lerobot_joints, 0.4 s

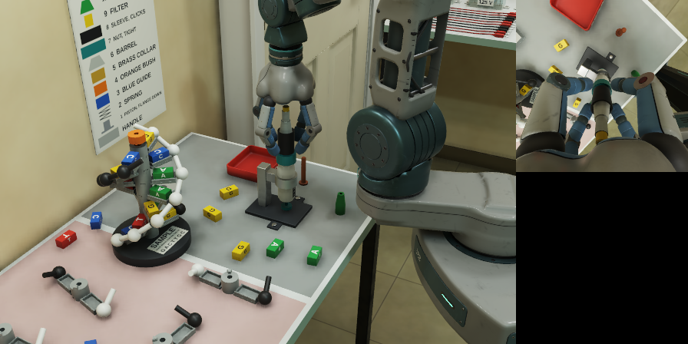R joints 23 39 -10 131 0 59 171, 334 -288 168, 0 0 -100, -61 79 0, 48, tips 0 -33 158, 33 0 157, 0 33 157, -34 0 158. Torso joints 549. Base. Camera 563 723 727, -14 -84 -52, -98 19 -3
{"j1.pos": 22.7, "j2.pos": 39.3, "j3.pos": -9.9, "j4.pos": 130.6, "j5.pos": -0.2, "j6.pos": 59.4, "j7.pos": 170.7, "grip.pos": 30, "thumb_x.pos": 0.0, "thumb_y.pos": -33.4, "thumb_z.pos": 157.5, "index_x.pos": 33.0, "index_y.pos": 0.0, "index_z.pos": 157.1, "middle_x.pos": 0.0, "middle_y.pos": 33.1, "middle_z.pos": 157.1, "ring_x.pos": -33.8, "ring_y.pos": 0.0, "ring_z.pos": 157.7, "t1.pos": 548.8, "forward.pos": 0.0, "left.pos": 0.0, "turn_left.pos": 0.0}

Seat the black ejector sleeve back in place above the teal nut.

{"j1.pos": 22.6, "j2.pos": 39.3, "j3.pos": -10.3, "j4.pos": 129.9, "j5.pos": -0.2, "j6.pos": 60.5, "j7.pos": 170.7, "grip.pos": 28, "thumb_x.pos": 0.0, "thumb_y.pos": -30.4, "thumb_z.pos": 157.5, "index_x.pos": 31.1, "index_y.pos": 0.0, "index_z.pos": 157.1, "middle_x.pos": 0.0, "middle_y.pos": 32.7, "middle_z.pos": 157.0, "ring_x.pos": -30.8, "ring_y.pos": 0.0, "ring_z.pos": 157.7, "t1.pos": 548.8, "forward.pos": 0.0, "left.pos": 0.0, "turn_left.pos": 0.0}
